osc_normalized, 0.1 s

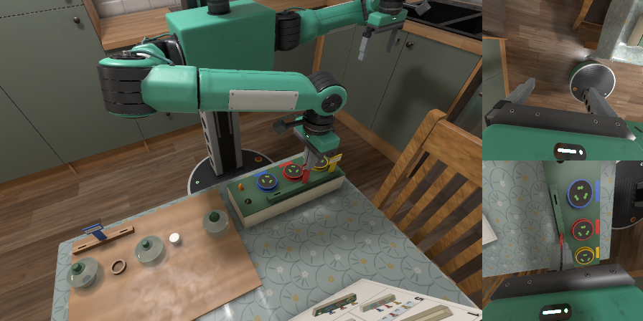R 572 22 164, -1 0 -100, -100 2 1, 2. L 338 442 285, 0 1 -100, 0 -100 -1, 110. Camera 913 -303 635, -66 26 -71, 42 91 -6

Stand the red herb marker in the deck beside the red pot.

[0.001, 0.001, -0.016, 0.000, 0.000, 0.000, 1.00, 0.000, 0.000, 0.000, 0.000, 0.000, 0.000, -1.00]
